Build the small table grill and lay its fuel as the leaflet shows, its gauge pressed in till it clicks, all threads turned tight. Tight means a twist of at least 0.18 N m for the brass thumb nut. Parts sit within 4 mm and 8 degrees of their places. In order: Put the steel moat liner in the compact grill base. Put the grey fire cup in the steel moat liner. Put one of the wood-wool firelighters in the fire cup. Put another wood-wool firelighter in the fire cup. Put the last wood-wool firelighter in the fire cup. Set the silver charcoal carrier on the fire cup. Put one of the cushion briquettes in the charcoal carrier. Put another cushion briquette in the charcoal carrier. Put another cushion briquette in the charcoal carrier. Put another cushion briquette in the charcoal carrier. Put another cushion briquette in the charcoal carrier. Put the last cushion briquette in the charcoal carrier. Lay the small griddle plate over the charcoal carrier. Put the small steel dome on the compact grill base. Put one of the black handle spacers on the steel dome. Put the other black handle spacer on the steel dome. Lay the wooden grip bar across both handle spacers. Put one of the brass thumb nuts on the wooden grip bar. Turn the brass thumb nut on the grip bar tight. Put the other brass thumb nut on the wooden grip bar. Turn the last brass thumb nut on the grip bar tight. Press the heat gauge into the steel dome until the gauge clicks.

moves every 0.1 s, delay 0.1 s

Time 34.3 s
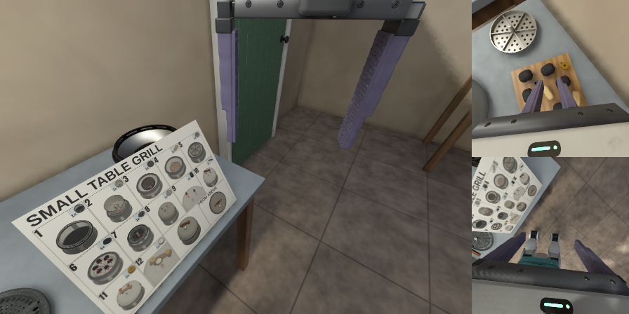C539 R517537302500600500599500490128e581484266 L281621264459589479455500589036e362540228

L503506545500510501500
L502506536500509501500
L501505525500506500500
L501504514500503500500
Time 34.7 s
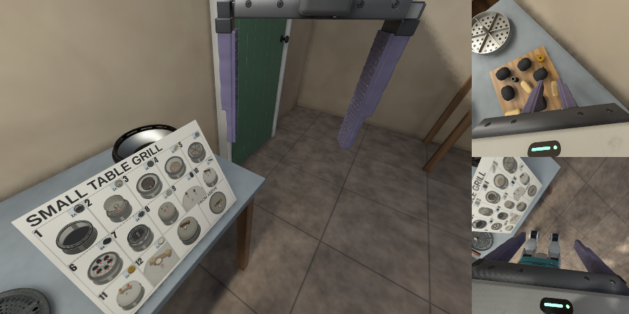C539 R517537302500600500599500490128e581484266 L282623281456588484467500595036e363542240

hold
hold
hold
L500507499500498500500
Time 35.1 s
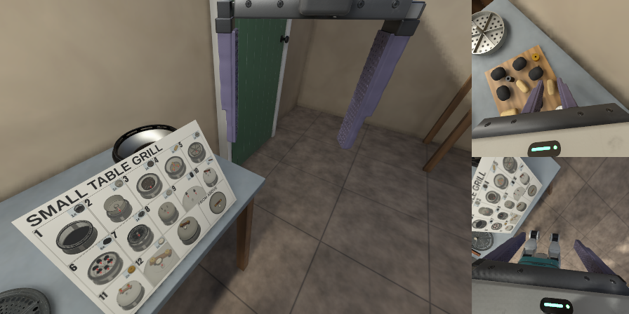C539 R517537302500600500599500490128e581484266 L282624283455588485469500595036e364542243

L501515498500496500500
L501520499
L500521499
L500515500
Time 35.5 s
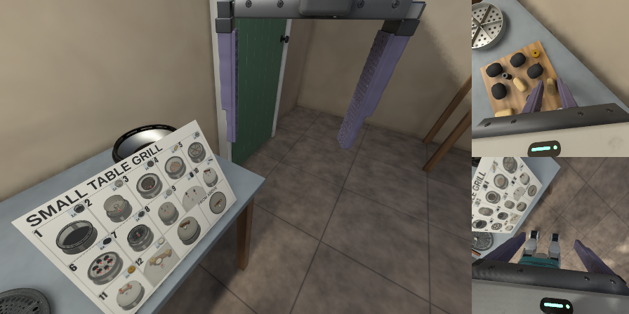C539 R517537302500600500599500490128e581484266 L282631283456588483465500594036e364544247

L500507500
L500502500
hold
hold
L500500500500500500484
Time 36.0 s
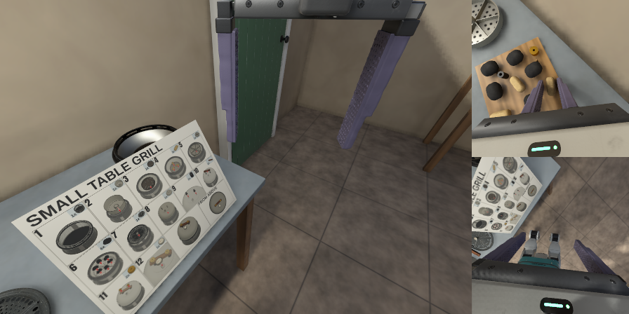C539 R517537302500600500599500490128e581484266 L282634283456588484466500594036e365546249

hold
hold
hold
L500500500500500500494
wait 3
L500489500
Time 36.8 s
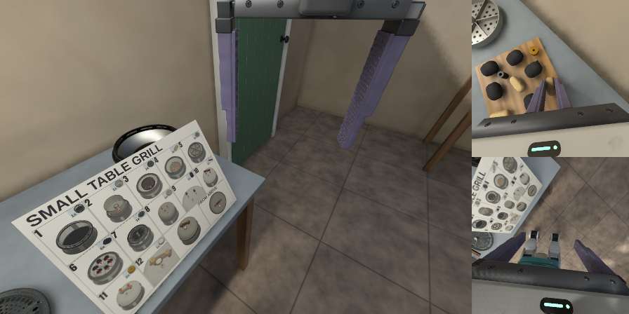C539 R517537302500600500599500490128e581484266 L282634283456588484466500594023e365546249

L502477501
L511468508500504499500
L522465518500508500500
L534472529500513500500
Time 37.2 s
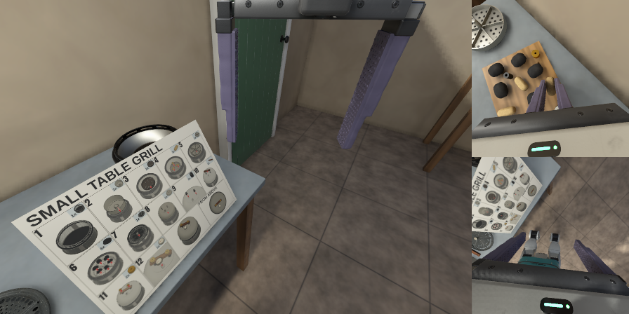C539 R517537302500600500599500490128e581484266 L284625284456589485468500595023e364542243

L544483538500516500500
L550489542500518500500
L553490544500519500500
L553490544500519499500
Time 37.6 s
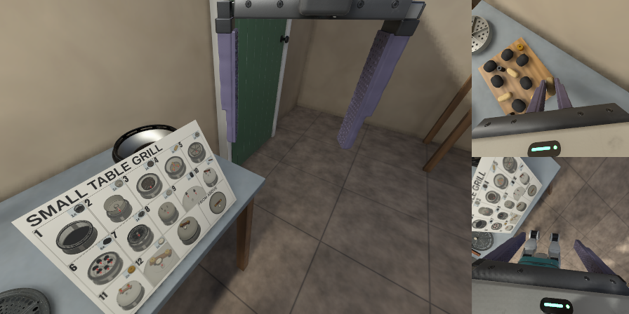C539 R517537302500600500599500490128e581484266 L302616299453588495490500600023e363540235

L553490544500519499500
L553490543500519499500
L553489544500519500500
L553489544500518500500
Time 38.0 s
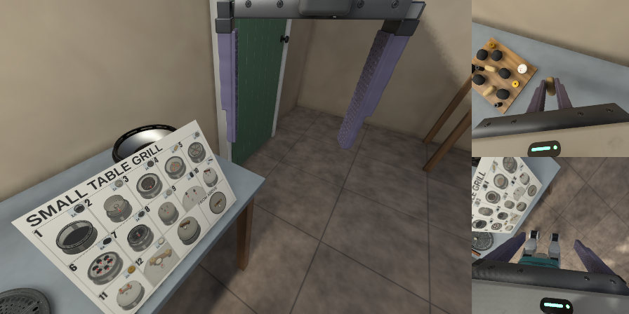C539 R517537302500600500599500490128e581484266 L325611318454588509519500598023e363540238

L553489544500518499500
Re500500500 L554489543500519499500e506497527
L554490543500519500500
L553488544501519500500
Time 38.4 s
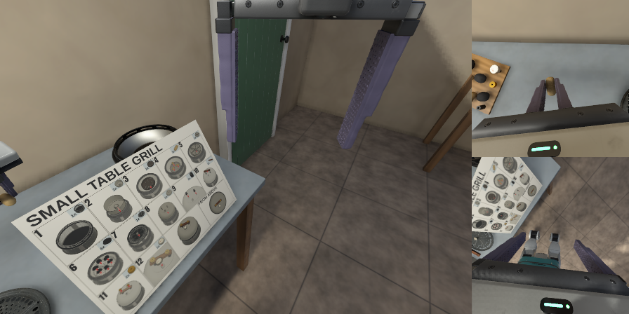C539 R517537302500600500599500490128e581484266 L349607337458589521545500589023e365540249

L554490543500519499500
L554490542500519500500
L554489542500519500500
L554489543500519500500
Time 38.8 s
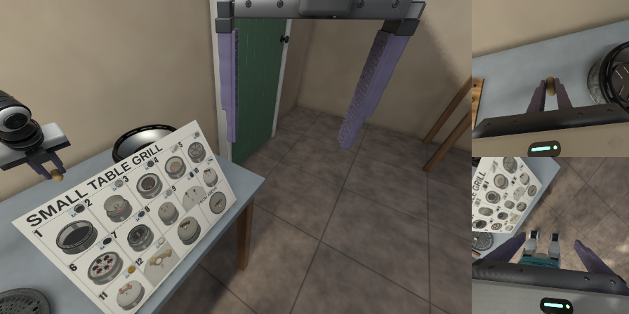C539 R517537302500600500599500490128e581484266 L372602356466588532569500573023e370539264

L554489543501519500500e523493534
L555493542501519500500
L554497542501519499500
L551504539500517499500
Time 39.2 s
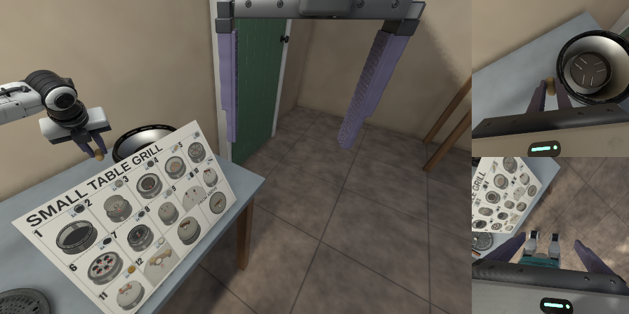C539 R517537302500600500599500490128e581484266 L393598372474588539585501553023e381537279

L545510535501515500500
L536524527501513500500
L527537520501510500500
L518536514501506500500e515513510
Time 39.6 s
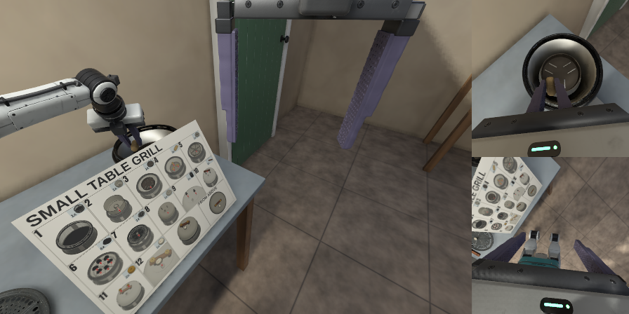C539 R517537302500600500599500490128e581484266 L416602390486589544596500529023e393540291

L511526509501504500500
L505512504
hold
hold
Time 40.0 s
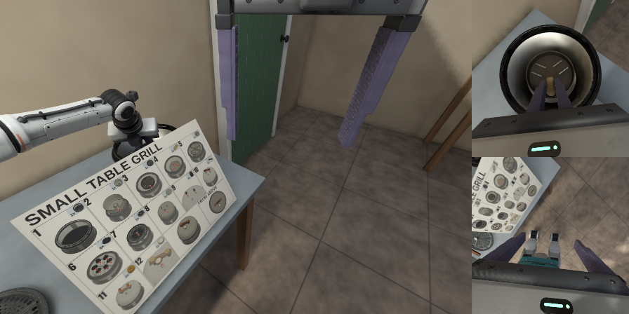C539 R517536302500600500599500490128e581484266 L421613394489588546598500522023e399543295

hold
L500516500
L499530500499500500500
L499525500
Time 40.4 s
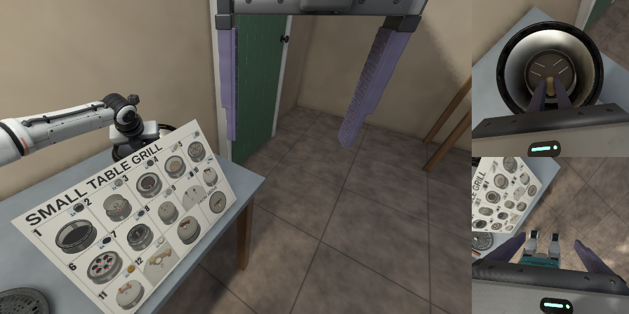C539 R517536302500600500599500490128e581484266 L421618394489588546597500522023e399545295

L500509500500500500510
L500501499
hold
hold
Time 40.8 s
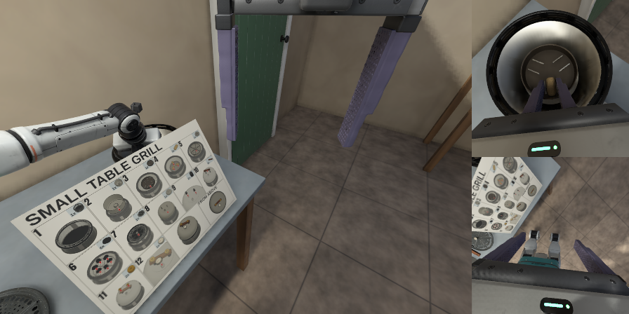C539 R517536302500600500599500490128e581484266 L421622394489588546598500522033e400548295

hold
hold
L500490500
L499478499
L495464495
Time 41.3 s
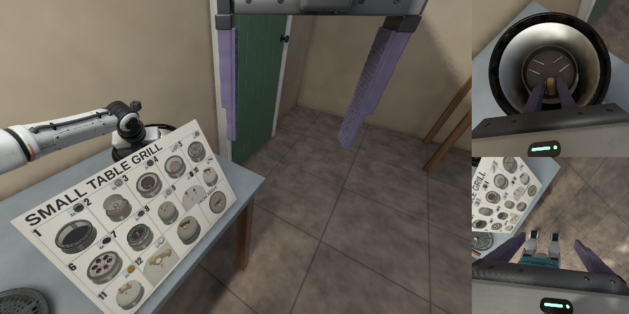C539 R517536302500600500599500490128e581484266 L421619394489588546597500522033e400547295

L489457489500500500503e482480489
L482459481e474480483
L475467473e470484476
L467482465e464492467
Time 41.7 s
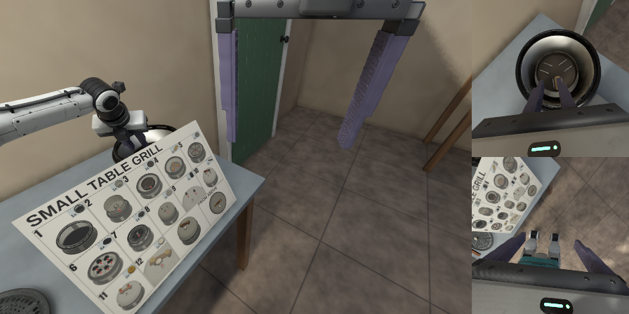C539 R517537302500600500599500490128e581484266 L417605389489588546598500522033e392540290

L461494459e461498458
L459501456e463501454
L459503456
L460510457
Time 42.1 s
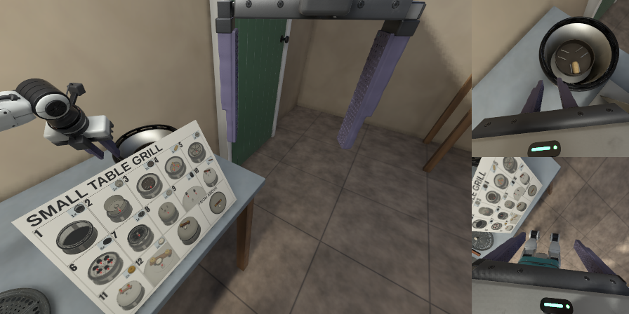C539 R517537302500600500599500490128e581484266 L399600370489588546597500522036e376539273

L460519458
L460525458
L460527457
L460526456
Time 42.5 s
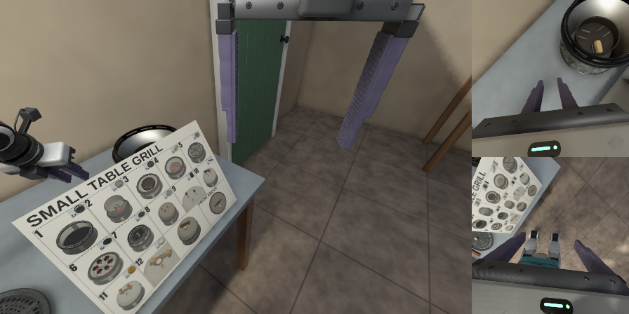C539 R517537302500600500599500490128e582484266 L381608351489588546598500522036e366541252

L461525457
L462525459e496499459
L465523463e498499464
L473517472e499499474
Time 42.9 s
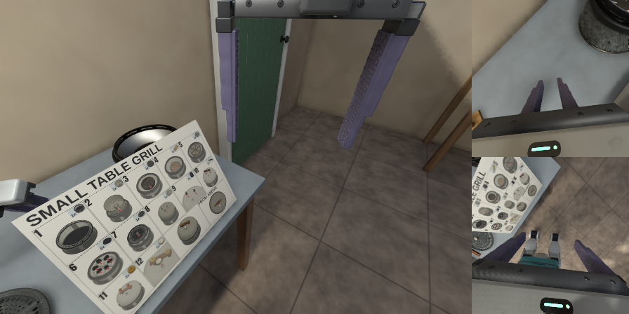C539 R517537302500600500599500490128e581484266 L364619333489588546598500522036e362539232

L482511482e500498484
L492505491e499499493
Le500500498
L500500500
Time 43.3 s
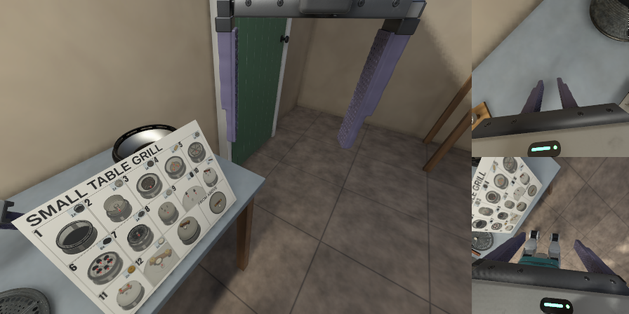C539 R517537302500600500599500490128e581484266 L358623326489588546598500522036e362540224

hold
B500500501
B500500510
B500500527
R499500500 L499500499 B500500544
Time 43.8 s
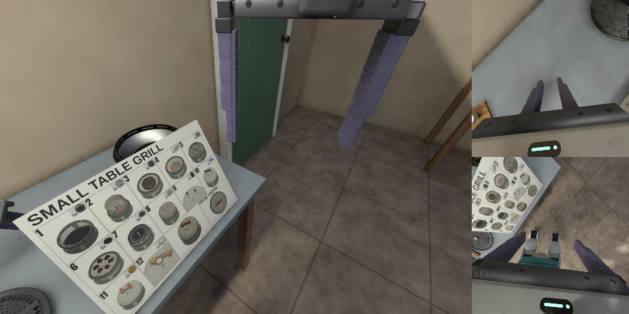C539 R517537302500600500599500490128e581484266 L358623326489588546597500522036e362540224

B500500556
R499500500 L499500499 B500500560
B500500557
B500500546
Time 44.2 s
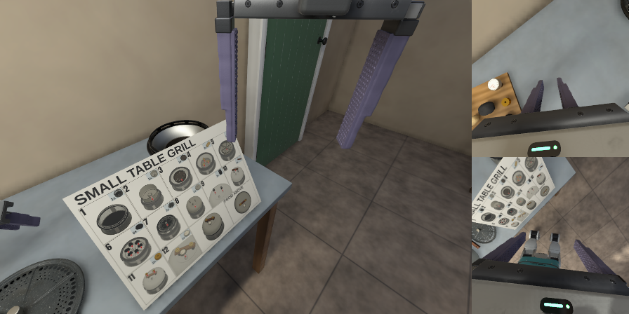C539 R517537302500600500599500490128e581484266 L358623326489588546597500522036e363539224

B500500530
L501500501 B502500511
R502500500 L502500502 B511500496
B525499485
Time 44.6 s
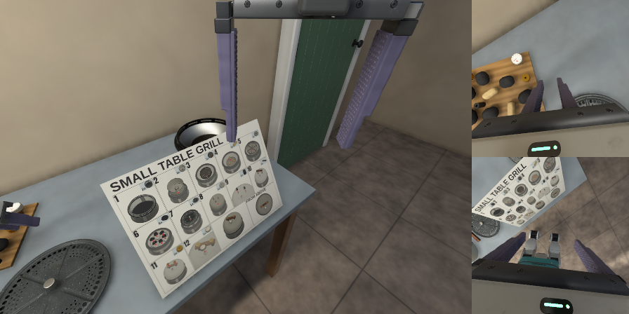C539 R517537302500600500599500490128e581484266 L358623326490588546598500522036e363539224

B540499477
B551499472
B554499471
L500500501 B550499474
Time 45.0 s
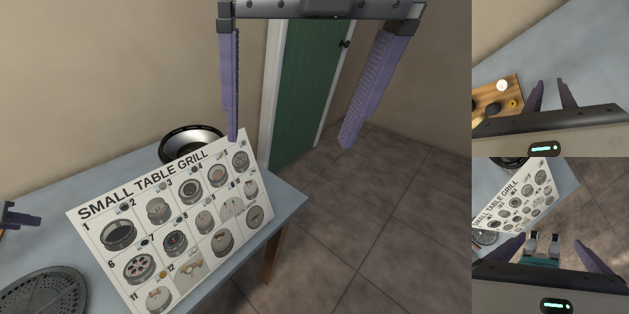C539 R517537302500600500599500490128e582484266 L358623326489588546598500522036e362540224

B541499478
B526499486
R499499498 L499499498 B510500494
L499499497
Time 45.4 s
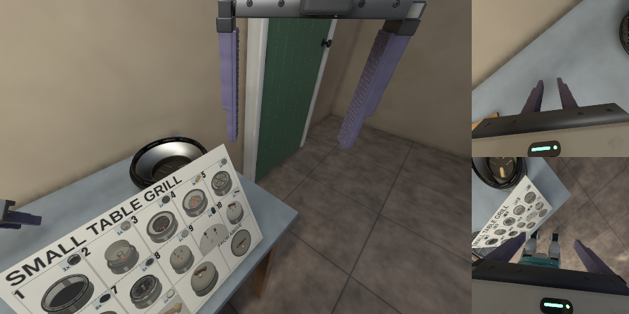C539 R517537302500600500599500490128e581484265 L358623326489589545597501522036e362539224

hold
hold
hold
hold
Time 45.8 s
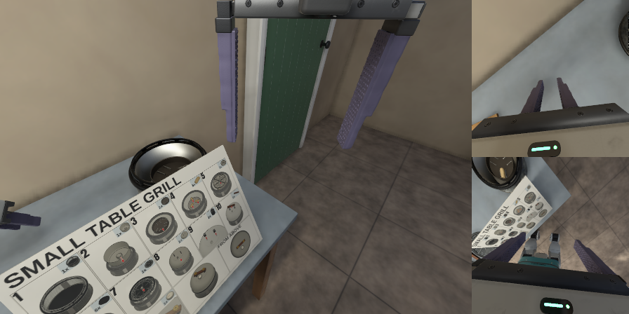C539 R517537302500600500599500490128e581484266 L358623326489588546597500522036e362539224

hold
L492500492500493500500
L482499483500484500500
L471498472500474500500
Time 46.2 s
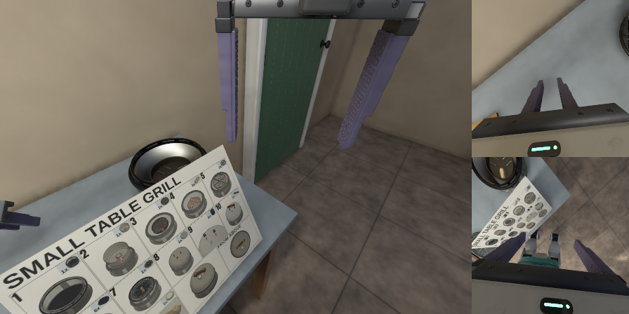C539 R517537302500600500599500490128e581484266 L357623325487588545597500526036e362539223

L463498463500467500500
L460498459500463500500
L459498458500462500500e502502485
L459498457500462500500
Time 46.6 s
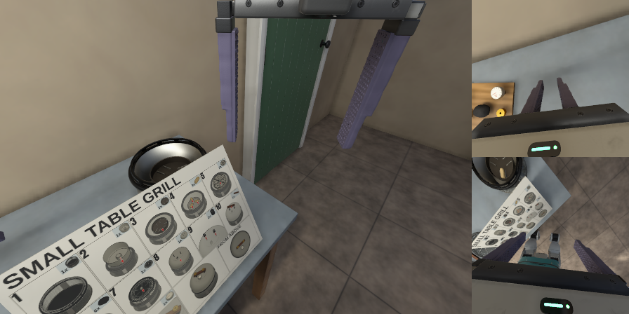C539 R517537302500600500599500490128e581484266 L342622310469588535575500566036e363538216

L460499456500462500500
L461499456500462500500
L462498456500462500500
L462498456499462500500
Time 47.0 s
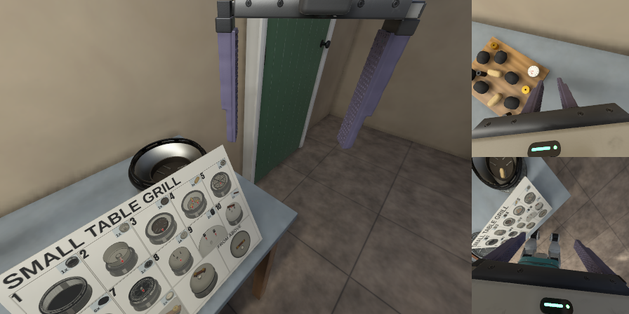C539 R517537302500600500599500490128e581484266 L324622291455588513527500596036e364538212

L463499456499462500500e498504506
L464500456500463501500e498505508
L465500456500463501500e497504512
L466500457500463500500
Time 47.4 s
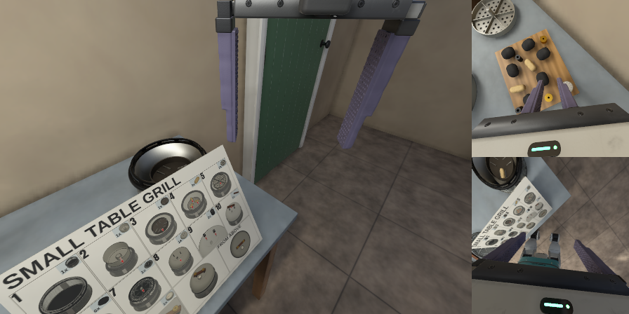C539 R517537302500600500599500490128e581484266 L308621272456589486471500596036e364539214

L469502461500465500500
L476505470499473501500
L484507480499482501500
L492505490500492501500
